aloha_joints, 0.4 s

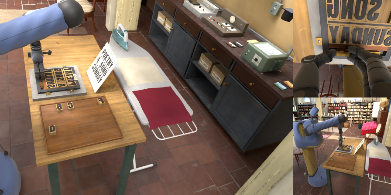R joints 111 11 -114 123 -62 7 -57, 546 70 918, 0 -1 -100, -23 -97 1, 32, tips 0 -27 177, 15 27 178, -15 27 178. Torso joints 678. Base. Camera 206 -1260 1917, 55 54 -64, 79 -59 18
[1.942, 0.183, -1.998, 2.145, -1.090, 0.121, -1.001, 0.21, 0.000, -0.027, 0.177, 0.015, 0.027, 0.178, -0.015, 0.027, 0.178, 0.678, 0.000, 0.000, 0.000]

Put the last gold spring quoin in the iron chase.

[1.941, 0.184, -1.999, 2.146, -1.089, 0.117, -1.001, 0.27, 0.000, -0.032, 0.177, 0.015, 0.031, 0.178, -0.015, 0.032, 0.178, 0.678, 0.000, 0.000, 0.000]
